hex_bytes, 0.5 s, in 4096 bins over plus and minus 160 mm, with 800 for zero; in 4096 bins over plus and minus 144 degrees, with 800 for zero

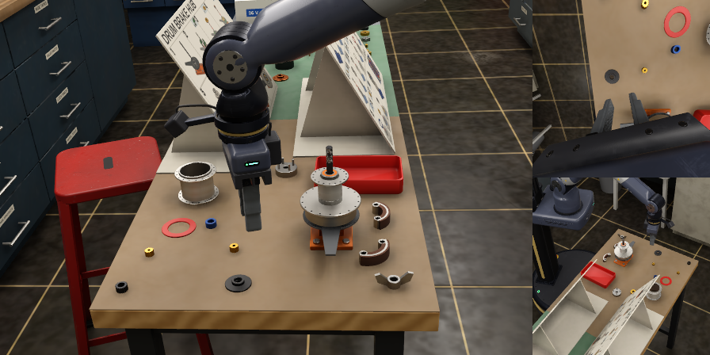R -55 471 756, -1 100 1, -20 -1 98, 30. Camera 573, -3 48 88, 100 7 0

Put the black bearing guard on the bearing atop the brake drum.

93D75FAB58018007DAB90
